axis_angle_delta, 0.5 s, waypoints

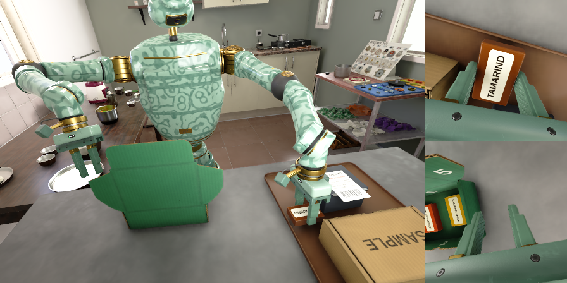R 556 -230 162, 35 17 -92, 1 -98 -18, 34. L 662 350 40, 9 1 -100, -99 -10 -9, 51. Base. Camera 1055 114 509, -87 1 -50, 5 100 -7

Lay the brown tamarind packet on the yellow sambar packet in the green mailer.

right position: -0.1 0.0 0.1; rotation: 0.16 -0.98 -0.13 0.1
left position: -1.8 -3.4 9.7; rotation: -0.09 0.04 1.00 7.5; gripper: 5.0
base: 0.0 0.0 0.0
